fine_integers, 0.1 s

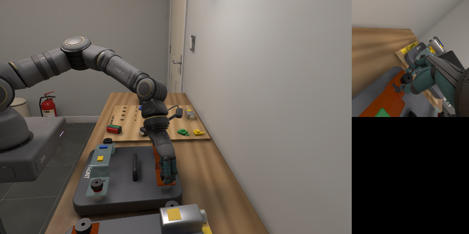R 530 -180 75, 0 0 -100, 18 -98 0, 33, tips 12 16 104, 20 62 105, 5 62 105. Base. Camera 478 -611 424, 15 90 -40, 99 -14 5
52970,-18037,7453,-31273,-2843,-27,3319,1223,1639,10430,2017,6217,10548,518,6219,10503,0,0,0

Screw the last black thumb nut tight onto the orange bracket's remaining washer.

53027,-18089,7420,-31290,-2701,-28,2914,1223,1939,10430,2017,5817,10548,518,5919,10503,1,-10,0
